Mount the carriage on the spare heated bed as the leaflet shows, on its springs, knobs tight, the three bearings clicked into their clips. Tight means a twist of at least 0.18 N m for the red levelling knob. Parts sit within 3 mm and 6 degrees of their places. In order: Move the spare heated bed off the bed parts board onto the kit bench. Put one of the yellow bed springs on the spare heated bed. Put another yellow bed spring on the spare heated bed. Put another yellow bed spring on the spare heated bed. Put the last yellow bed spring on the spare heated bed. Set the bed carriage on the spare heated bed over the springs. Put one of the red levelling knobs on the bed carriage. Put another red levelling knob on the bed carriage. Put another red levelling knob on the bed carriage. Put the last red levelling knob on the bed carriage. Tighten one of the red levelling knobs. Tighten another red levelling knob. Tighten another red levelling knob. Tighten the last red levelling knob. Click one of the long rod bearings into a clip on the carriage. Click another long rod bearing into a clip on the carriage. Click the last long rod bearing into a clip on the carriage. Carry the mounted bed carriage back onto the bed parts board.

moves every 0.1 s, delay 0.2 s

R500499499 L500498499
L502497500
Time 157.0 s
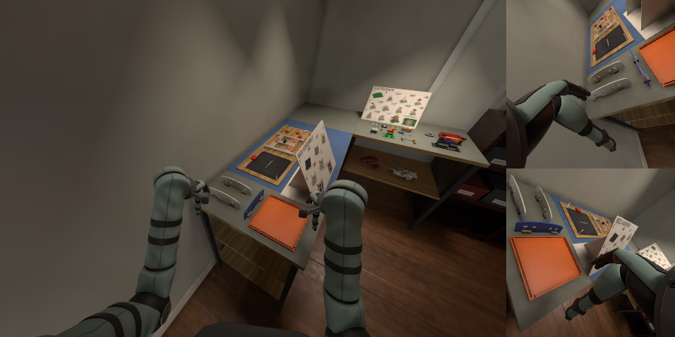C540 R550614332500600500510500600081t513490603i518589604m503590605e551623259 L458618349500600500490500400081t513510603i518411604m503410605e443622273 E505537

L512494504501502499500e498497506
L527489510503505498500e496492514
L543483516504507496500e495486523
L557479518503509495500e494479532
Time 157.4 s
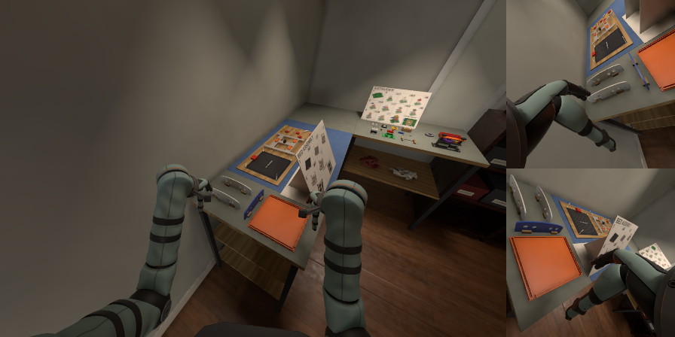C540 R550614332500600500510500600081t513490603i518589604m503590605e551623259 L462616351501600501488501401081t513510603i518411604m503410605e443622274 E505537

L566478516503511496500e493472538
L570481513502510496500e492465542
L567487510499508497500e492456544
L557494509498506500500e492449542
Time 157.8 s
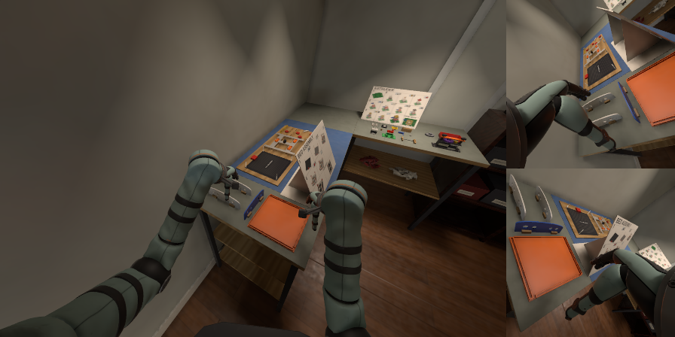C540 R550614332500600500510500599081t513490603i518589604m503590605e551623259 L488608358506600505474506404081t513510603i518411604m503410605e441613287 E505537

L541501510498502502500e492443538
L523505514497497503500e492439533
L503505523498492503500e492436528
L484500533500487503500e492435521
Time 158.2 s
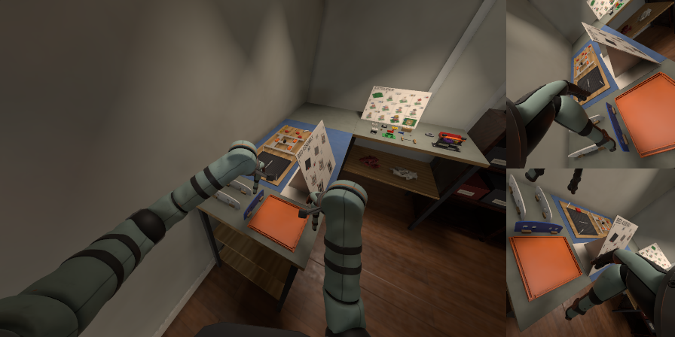C540 R550614332500600500510500599081t513490603i518589604m503590605e551623258 L510608363503600501469502405081t513510603i518411604m503410605e438591306 E505537

R500498499 L466491542502482501500e492436515
L453480547505478499500e491438508
L444469549507477497500e490444502
L441460546509478496500e491450498
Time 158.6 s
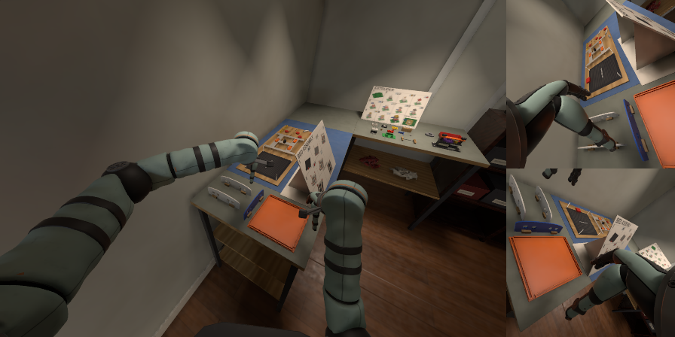C540 R550614332500600500510500599081t513490603i518589604m503590605e551623258 L500607379499600502492502400081t513510603i518411604m503410605e435563315 E505537

L444456540510480495500e492458495
Re502499502 L450457532510482495500e495465494
L460463523509486496500e497474495
L472472514507491497500e497483496
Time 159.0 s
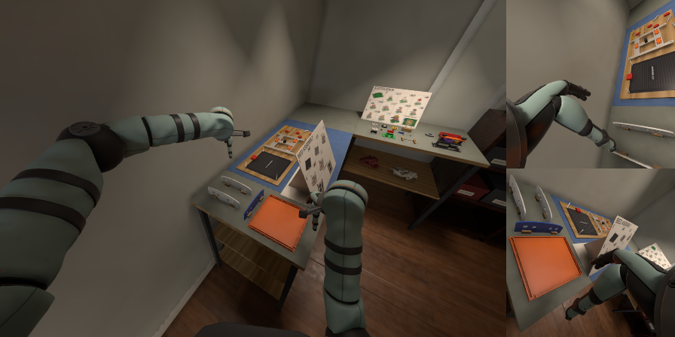C540 R550614332500600500510500599081t513490603i518589604m503590605e551623258 L476591399504599516524514404081t513510603i518411604m503410605e431541315 E505537

L486483506504495498500e500490498
L496494501e502498500
Le502502501
hold
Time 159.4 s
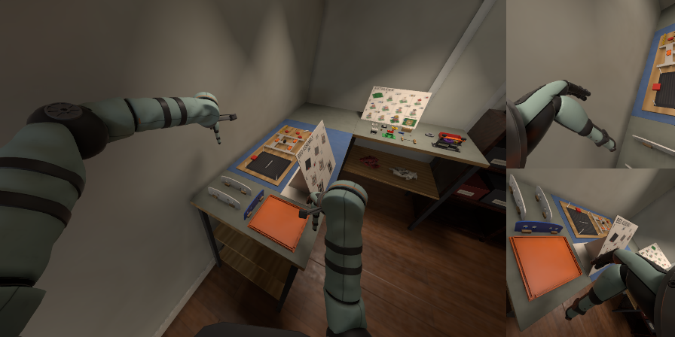C540 R550614332500600500510500599081t513490603i518589604m503590605e552623258 L465581406506597524537520409081t513510603i518411604m503410605e429532313 E505537

hold
hold
L500498498
L500497497
L501497497
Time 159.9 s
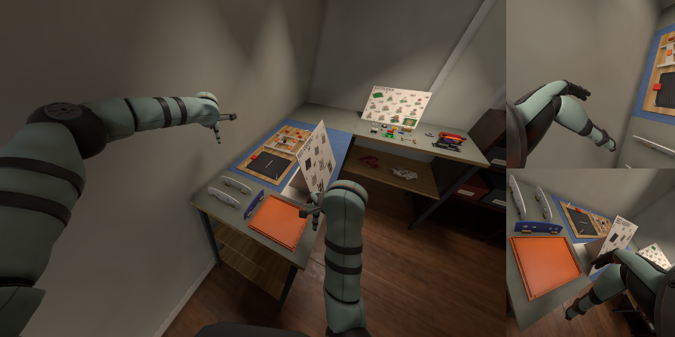C540 R550614332500600500510500599081t513490603i518589604m503590605e552623258 L465581405505597524537521409081t513510603i518411604m503410605e429532312 E505537

hold
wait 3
Li499500500m500510501
Li497500500m500537490
Li496500500m501550470
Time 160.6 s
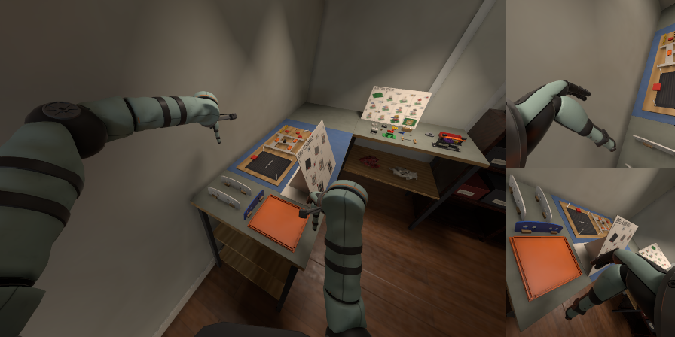C540 R550614332500600500510500599081t513490603i518589604m503590605e552623258 L466581405505597524537521409081t513510603i518411604m503410605e429531312 E505537

Li496500500m502539462
Lm502518469
Lm501505485
Lm500502494
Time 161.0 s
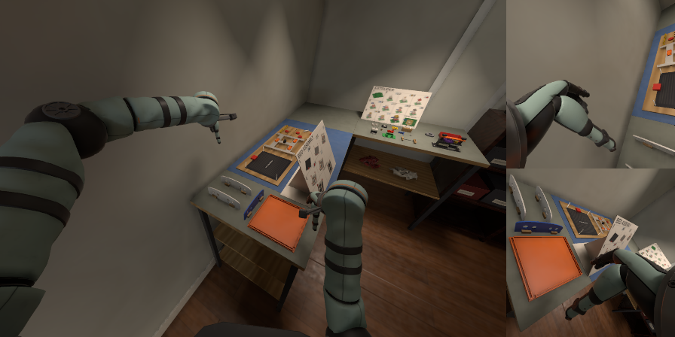C540 R550614332500600500510500599081t513490603i518589604m503590605e552623258 L466581405505597524537521409063t513510603i514411604m504459580e429531312 E505537

Lm500500496
R499497499 Lm500500497
R491492503502498501500
R475483511506493503500e503495512
